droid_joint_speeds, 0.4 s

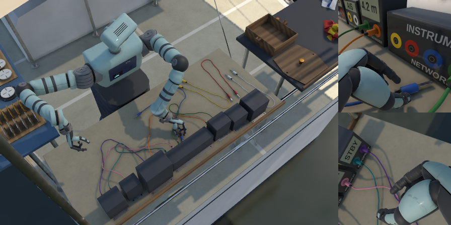R joints 120 129 -98 123 -98 72 -76, 445 -420 219, 56 66 -50, 18 -68 -71, 18, tips 13 18 105, 12 60 106, 5 37 62. L joints 118 26 -122 99 -155 93 -9, 600 60 19, 66 -25 -71, -36 -93 0, 10, tips 13 -23 105, 13 -56 105, 5 -37 62. Torso joints 170. Base. Camera 1292 -483 1628, -45 30 -84, 60 80 -3

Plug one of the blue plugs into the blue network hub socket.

[0.00, -0.01, 0.00, 0.00, 0.00, 0.00, 0.00, 0.78, 0.000, 0.000, 0.000, 0.000, 0.000, 0.000, 0.000, 0.000, 0.000, -0.07, -0.05, 0.01, -0.14, 0.00, -0.05, -0.01, 0.96, 0.000, -0.005, -0.001, 0.002, 0.004, -0.001, 0.000, 0.000, -0.001, 0.000, 0.000, 0.000, 0.000]
